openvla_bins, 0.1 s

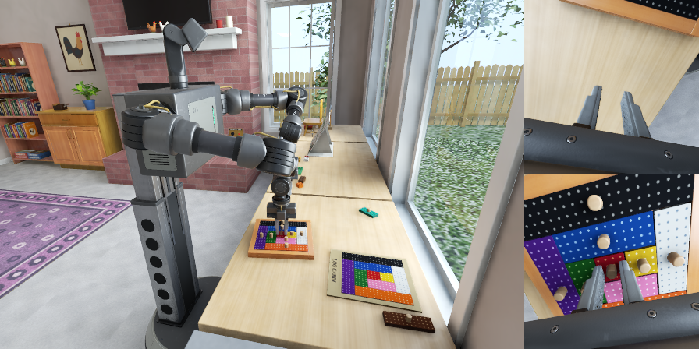R 78 228 1100, 3 93 37, 99 1 -11, 22. L 110 82 1276, 4 93 37, -99 0 12, 28. Base. Camera 1382, -4 -93 -37

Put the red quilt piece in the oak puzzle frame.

128 128 128 128 128 128 66 128 128 128 128 128 128 64 128 128 128
